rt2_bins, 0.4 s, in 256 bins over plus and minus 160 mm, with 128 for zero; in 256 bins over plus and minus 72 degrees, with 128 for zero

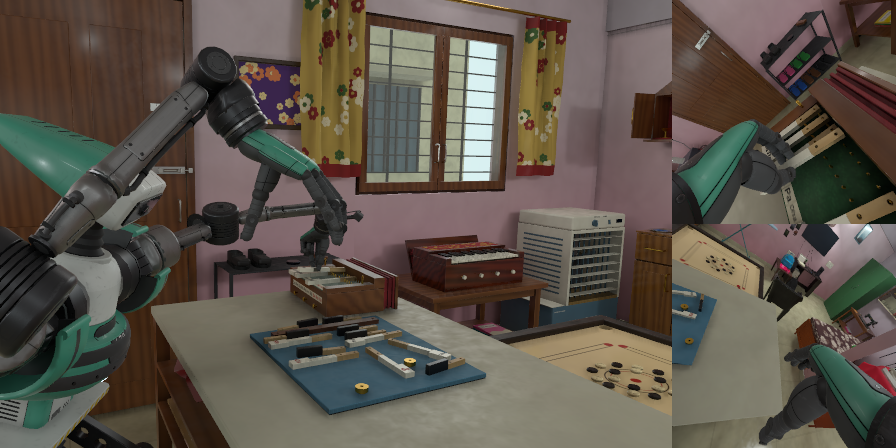R 482 -240 359, 0 0 -100, 100 0 0, 96, tips 15 -12 123, 21 106 124, 4 106 125, -13 107 122, -28 104 102. L 497 704 112, -6 -3 -100, 41 -91 0, 9, tips 16 -34 125, 24 -58 126, 7 -58 125, -10 -41 59, -21 -41 53. Base. Camera 529 -940 466, 1 99 -13, 100 -1 2

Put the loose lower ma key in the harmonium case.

0 128 128 128 128 128 128 0 128 128 128 128 128 128 128 128 128 128 128 128 128 128 128 128 127 125 128 128 130 255 128 128 128 128 128 128 128 128 128 128 128 128 128 128 128 128 128 128
